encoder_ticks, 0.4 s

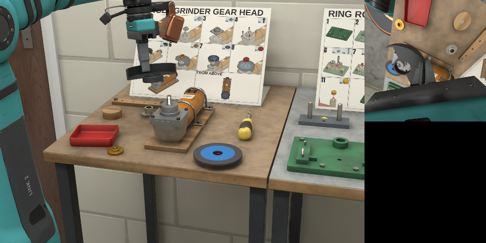R joints 21 -11 105 -7 93 46, 477 -187 172, -15 -7 -99, 91 39 -17, 4. Camera -780 -347 532, 92 5 -38, 4 -100 -3
2285,1921,3239,1968,3105,2572,4

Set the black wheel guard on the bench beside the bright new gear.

2162,1941,3308,1893,3037,2424,0
